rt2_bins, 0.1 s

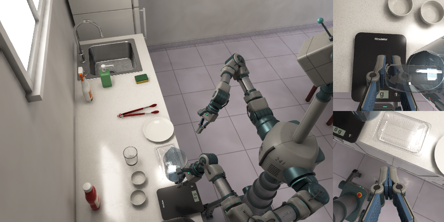R 383 -246 229, 52 24 -82, 42 -91 1, 0. L 561 -1 177, 56 -4 -83, 0 -100 5, 9. Base. Camera 756 533 1354, -16 -64 -75, -97 24 0

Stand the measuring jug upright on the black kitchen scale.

0 128 128 128 128 128 128 255 128 128 128 128 128 128 255 127 139 128
